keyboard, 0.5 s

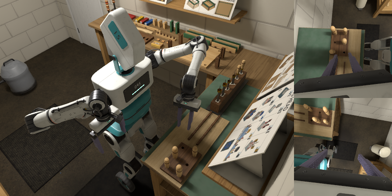R -243 837 583, 0 100 0, -65 0 -76, 128. L 99 966 736, -12 95 -27, -88 3 48, 45. Base. Camera 1182, -7 71 70, 99 10 0

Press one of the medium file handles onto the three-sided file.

L> a72 f70 s83 k8 q2 j5
